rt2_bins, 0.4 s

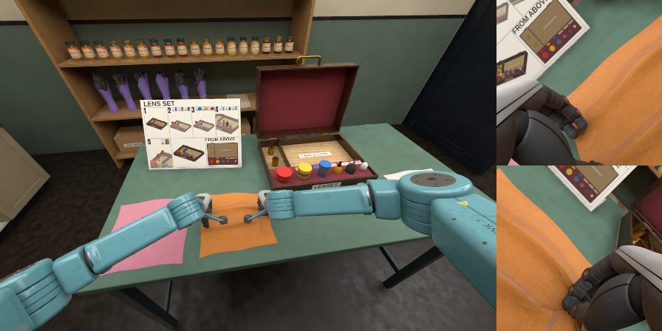R 512 -97 15, 0 0 -100, 100 1 0, 0, tips 15 50 120, 24 50 124, 5 56 125. L 509 101 22, 1 0 -100, -100 0 -1, 43, tips 15 -18 124, 21 -76 126, 4 -75 125. Base. Head -5 42. Camera 130 -7 595, 74 -6 -67, -9 -100 0

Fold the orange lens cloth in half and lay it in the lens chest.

0 128 128 128 128 128 128 255 128 128 128 128 128 128 128 128 128 126 127 126 128 128 128 135 128 128 128 128 128 128 128 128 128 128 128 128 128 128
